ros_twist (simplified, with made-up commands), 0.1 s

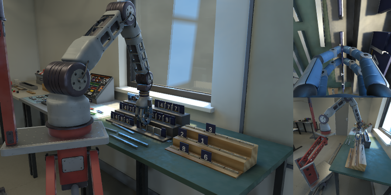R 579 -403 67, 1 1 -100, 43 -90 0, 0, tips 19 -8 146, 18 9 146, -18 9 147, -18 -8 146. Base. Camera -746 -1 516, 93 -29 -22, -30 -95 0

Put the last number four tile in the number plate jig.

twist: {linear: {x: 0.000, y: 0.000, z: 0.012}, angular: {x: 0.00, y: 0.00, z: 0.00}}
gripper: {position: 0.001}
thumb: {thumb_x: 0.000, thumb_y: 0.000, thumb_z: 0.000}
index: {index_x: 0.000, index_y: 0.000, index_z: 0.000}
middle: {middle_x: 0.000, middle_y: 0.000, middle_z: 0.000}
ring: {ring_x: 0.000, ring_y: 0.000, ring_z: 0.000}
cmd_vel: {linear: {x: 0.000, y: 0.000}, angular: {z: 0.00}}
